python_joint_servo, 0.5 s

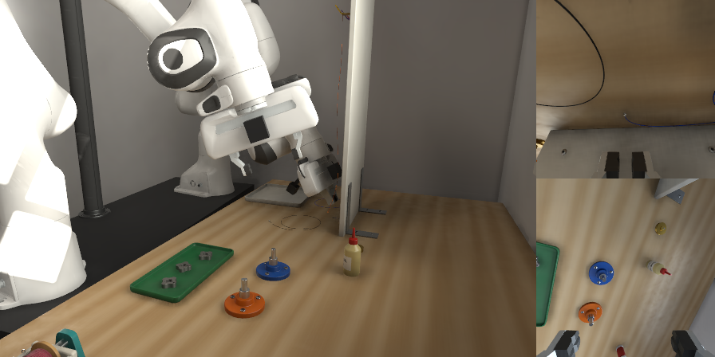R joints 20 -19 -2 158 -2 21 94, 478 -226 992, 31 10 -94, 91 25 33, 80. L joints 64 28 -36 142 -19 -12 46, 536 100 834, 47 -8 -88, 15 99 -1, 10. Camera 688 -840 1118, -32 92 -24, 94 33 0
right.servo_j([0.345, -0.325, -0.039, 2.766, -0.027, 0.367, 1.633])
right.gripper.move(0.080)
left.servo_j([1.124, 0.483, -0.635, 2.485, -0.328, -0.218, 0.798])
left.gripper.move(0.010)

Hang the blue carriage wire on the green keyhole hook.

right.servo_j([0.346, -0.325, -0.038, 2.766, -0.027, 0.367, 1.634])
left.servo_j([1.084, 0.531, -0.600, 2.452, -0.325, -0.238, 0.806])
